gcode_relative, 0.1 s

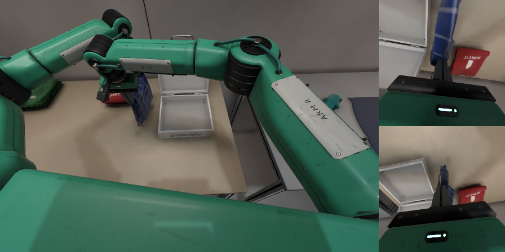R 509 301 1053, 17 4 -98, -18 98 1, 2. L 677 333 1053, 14 3 -99, -18 98 0, 2. Base. Head 8 55. Camera 128 13 1473, 56 8 -82, 14 -99 0

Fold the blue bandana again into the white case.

T1 G91 G1 X0.0 Y0.0 Z0.0 A0.0 B0.0 C0.0 S0.0
T2 G91 G1 X0.0 Y0.0 Z0.0 A0.0 B0.0 C0.0 S1.2
